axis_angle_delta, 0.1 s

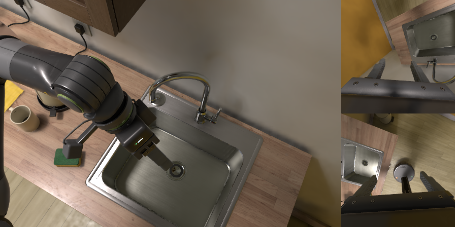R 597 93 1480, 0 0 -100, 0 -100 0, 110. L 425 419 1495, 47 -17 -87, -56 70 -44, 65. Camera 464 247 2039, -3 42 -91, 100 8 1

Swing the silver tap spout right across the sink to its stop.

right position: -0.1 0.0 0.1; rotation: -0.61 0.79 0.06 0.1
left position: 3.4 0.7 -4.9; rotation: -0.87 0.21 0.44 14.7
